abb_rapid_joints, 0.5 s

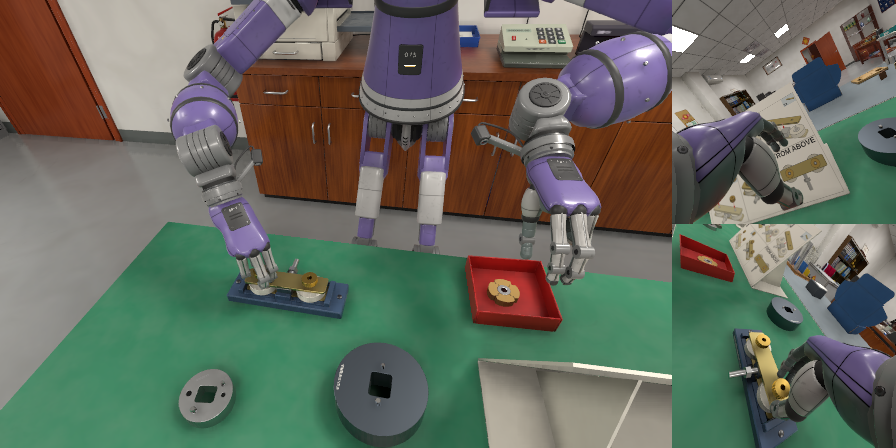R joints 55 47 -45 90 67 -53 -21, 522 -212 62, 0 -2 -100, 71 70 -1, 34, tips 15 22 124, 24 71 125, 6 71 125, -10 40 66. L joints 90 59 -98 122 1 -71 103, 530 217 172, 42 2 -91, -88 -22 -41, 66, tips 15 -6 124, 24 -87 126, 6 -87 125, -10 -40 66. Torso joints 468. Base. Camera 912 40 534, -74 -20 -65, -22 97 -5
T_ROB_R: MoveAbsJ [55.1,47.2,-44.9,89.5,67.0,-52.8,-20.6], vmax, fine, tool0;
T_ROB_R: g_MoveTo 33.8;
T_ROB_R: Set_thumb [14.7,22.2,124.3];
T_ROB_R: Set_index [23.9,70.9,124.9];
T_ROB_R: Set_middle [6.4,71.1,125.5];
T_ROB_R: Set_ring [-10.0,40.2,65.9];
T_ROB_L: MoveAbsJ [90.3,59.4,-98.2,122.4,1.1,-71.5,103.1], vmax, fine, tool0;
T_ROB_L: g_MoveTo 66.3;
T_ROB_L: Set_thumb [14.7,-5.9,124.2];
T_ROB_L: Set_index [23.9,-87.5,125.6];
T_ROB_L: Set_middle [5.9,-87.0,125.2];
T_ROB_L: Set_ring [-9.9,-40.1,65.5];
Set_torso [467.9];
Set_base [0.0,0.0,0.0];

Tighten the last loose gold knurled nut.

T_ROB_R: MoveAbsJ [73.7,32.2,-51.0,52.4,92.4,-86.5,-96.9], vmax, fine, tool0;
T_ROB_R: g_MoveTo 33.9;
T_ROB_R: Set_thumb [14.8,22.3,124.4];
T_ROB_R: Set_middle [6.5,71.1,125.4];
T_ROB_R: Set_ring [-10.2,40.7,65.5];
T_ROB_L: g_MoveTo 66.1;
T_ROB_L: Set_thumb [14.8,-6.0,124.3];
T_ROB_L: Set_index [23.9,-87.3,125.6];
T_ROB_L: Set_middle [5.9,-86.4,125.2];
T_ROB_L: Set_ring [-9.9,-40.3,65.3];
Set_base [-0.1,0.0,0.0];
